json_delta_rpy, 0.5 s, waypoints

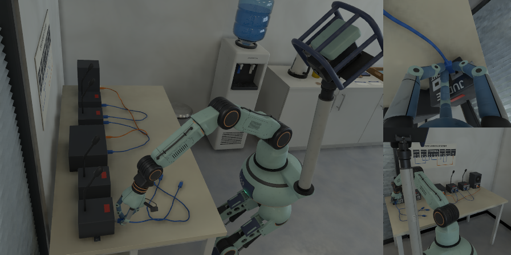R 672 164 798, 36 4 -93, 87 35 36, 10, tips 0 -13 144, 15 11 146, -7 -2 141. Base. Camera 833 1036 1821, -34 -77 -54, -94 31 14

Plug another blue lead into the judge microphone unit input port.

{"arm": {"position": {"x": -11.8, "y": 1.6, "z": -0.3}, "rotation": {"roll": 0.8, "pitch": 17.4, "yaw": 0.1}, "grip": 0.00, "thumb": {"thumb_x": 1.0, "thumb_y": 9.4, "thumb_z": -5.3}, "index": {"index_x": -18.7, "index_y": -14.8, "index_z": -13.1}, "middle": {"middle_x": 7.6, "middle_y": 6.5, "middle_z": -0.9}}, "base": {"forward": -0.1, "left": 0.0, "turn_left": 0.0}}
